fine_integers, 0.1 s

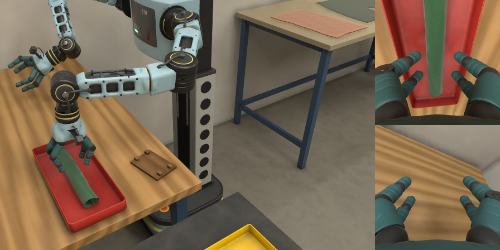R 582 -144 110, 90 -19 -39, -1 -91 42, 80, tips 19 -48 131, 19 48 131, -19 48 131, -19 -48 131. L 562 406 72, 10 0 -99, 99 1 10, 51, tips 19 34 131, 19 -33 131, -19 -33 131, -19 33 131. Base. Camera 706 1212 685, -46 -70 -55, -84 55 0
58216,-14366,11045,23276,3154,14728,8025,1898,-4849,13075,1857,4797,13116,-1857,4810,13126,-1857,-4797,13096,56151,40586,7197,21510,21834,1123,5067,1886,3359,13071,1857,-3329,13079,-1857,-3323,13089,-1857,3339,13103,0,0,0

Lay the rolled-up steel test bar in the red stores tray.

58204,-14385,11057,23295,3145,14732,8049,1898,-4904,13113,1857,4813,13074,-1857,4802,13090,-1857,-4764,13099,56086,40615,11370,21524,21849,1087,5051,1886,3354,13075,1857,-3317,13084,-1857,-3388,13072,-1857,3330,13110,-5,8,-2
